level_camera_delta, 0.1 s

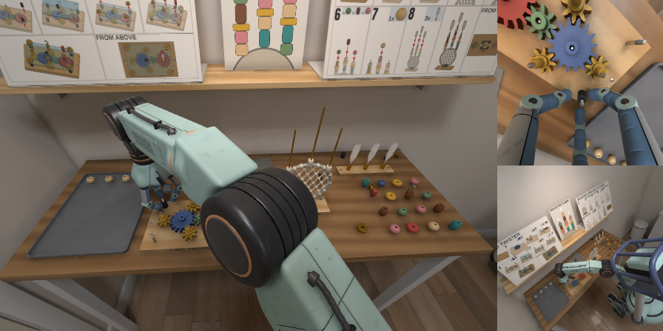R -235 467 381, 0 100 0, -98 0 -19, 30, tips 0 -23 146, 20 12 147, -20 11 147. Base. Head -3 42. Camera 518, 0 67 74, 100 0 0

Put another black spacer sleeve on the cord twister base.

R515476498500501502501t500500500i500500500m500500500 B500500500
